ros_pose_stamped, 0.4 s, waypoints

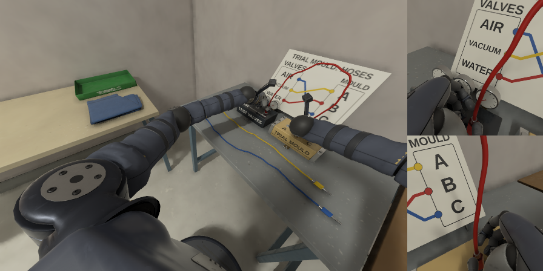R 751 -59 85, 65 28 -71, 43 -90 3, 9, tips 17 30 107, 18 64 108, 7 43 72, -10 40 66, -22 40 57. L 812 117 92, 34 -62 -71, -90 -42 -7, 10, tips 17 -29 107, 17 -64 108, 7 -44 74, -10 -40 65, -22 -40 58. Base. Camera 117 46 507, 57 40 -72, 58 -81 0
right_pose: {position: {x: 0.7511, y: -0.0595, z: 0.0853}, orientation: {x: -0.900, y: -0.209, z: -0.376, w: 0.068}}
right_gripper: {position: 0.0090}
right_thumb: {thumb_x: 0.0172, thumb_y: 0.0296, thumb_z: 0.1067}
right_index: {index_x: 0.0176, index_y: 0.0642, index_z: 0.1076}
right_middle: {middle_x: 0.0066, middle_y: 0.0430, middle_z: 0.0718}
right_ring: {ring_x: -0.0099, ring_y: 0.0400, ring_z: 0.0657}
right_little: {little_x: -0.0221, little_y: 0.0403, little_z: 0.0570}
left_pose: {position: {x: 0.8119, y: 0.1167, z: 0.0918}, orientation: {x: 0.773, y: -0.506, z: 0.338, w: 0.179}}
left_gripper: {position: 0.0096}
left_thumb: {thumb_x: 0.0173, thumb_y: -0.0294, thumb_z: 0.1072}
left_index: {index_x: 0.0175, index_y: -0.0644, index_z: 0.1081}
left_middle: {middle_x: 0.0065, middle_y: -0.0435, middle_z: 0.0740}
left_ring: {ring_x: -0.0098, ring_y: -0.0404, ring_z: 0.0654}
left_little: {little_x: -0.0217, little_y: -0.0395, little_z: 0.0576}
base: {forward: 0.0000, left: 0.0000, turn_left: 0.000}

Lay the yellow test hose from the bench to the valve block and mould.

right_pose: {position: {x: 0.6494, y: -0.1003, z: 0.1347}, orientation: {x: -0.927, y: -0.309, z: -0.210, w: -0.008}}
right_gripper: {position: 0.0153}
right_thumb: {thumb_x: 0.0172, thumb_y: 0.0254, thumb_z: 0.1067}
right_index: {index_x: 0.0176, index_y: 0.0681, index_z: 0.1077}
right_middle: {middle_x: 0.0066, middle_y: 0.0437, middle_z: 0.0736}
right_ring: {ring_x: -0.0101, ring_y: 0.0398, ring_z: 0.0658}
right_little: {little_x: -0.0211, little_y: 0.0399, little_z: 0.0589}
left_pose: {position: {x: 0.7679, y: 0.2311, z: 0.1395}, orientation: {x: 0.762, y: -0.612, z: 0.208, w: 0.051}}
left_gripper: {position: 0.0148}
left_thumb: {thumb_x: 0.0173, thumb_y: -0.0257, thumb_z: 0.1067}
left_index: {index_x: 0.0175, index_y: -0.0684, index_z: 0.1081}
left_middle: {middle_x: 0.0065, middle_y: -0.0437, middle_z: 0.0737}
left_ring: {ring_x: -0.0099, ring_y: -0.0401, ring_z: 0.0652}
left_little: {little_x: -0.0212, little_y: -0.0391, little_z: 0.0594}
base: {forward: 0.0000, left: 0.0000, turn_left: 0.001}
